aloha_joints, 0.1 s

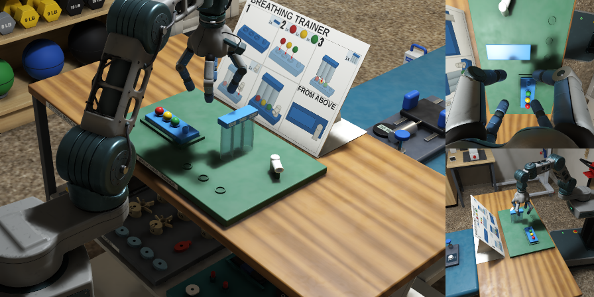R joints -7 -22 29 70 -2 81 -112, 614 242 187, 0 1 -100, -80 60 1, 75, tips 0 -47 157, 47 0 157, 0 47 157, -47 0 157. Torso joints 534. Camera -203 -1054 1035, 46 69 -56, 84 -54 2
[-0.119, -0.389, 0.508, 1.218, -0.040, 1.415, -1.954, 0.47, 0.000, -0.047, 0.157, 0.047, 0.000, 0.157, 0.000, 0.047, 0.157, -0.047, 0.000, 0.157, 0.534]

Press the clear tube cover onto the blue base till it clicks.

[-0.063, -0.357, 0.533, 1.181, -0.031, 1.429, -2.052, 0.47, 0.000, -0.047, 0.157, 0.047, 0.000, 0.157, 0.000, 0.047, 0.157, -0.047, 0.000, 0.157, 0.534]
